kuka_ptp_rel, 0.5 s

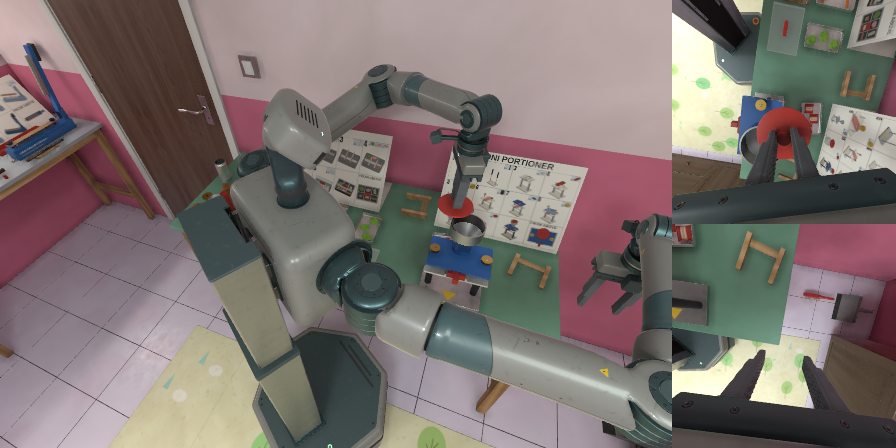R joints 92 64 -86 93 -89 94 -6, 609 -469 197, 0 0 -100, 57 -82 0, 63. L joints 105 5 -81 98 106 -98 -122, 497 -82 328, 0 1 -100, 61 79 0, 22. Torso joints 702. Base. Camera -127 -495 987, 34 60 -73, 83 -56 -7

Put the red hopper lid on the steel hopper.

R: PTP_REL {A1 0.07, A2 -0.08, A3 0.00, A4 0.16, A5 -0.02, A6 0.09, A7 0.23}
L: PTP_REL {A1 -0.12, A2 -4.54, A3 -0.50, A4 -4.24, A5 -0.70, A6 0.72, A7 0.12}
L: GRIP(0.0)
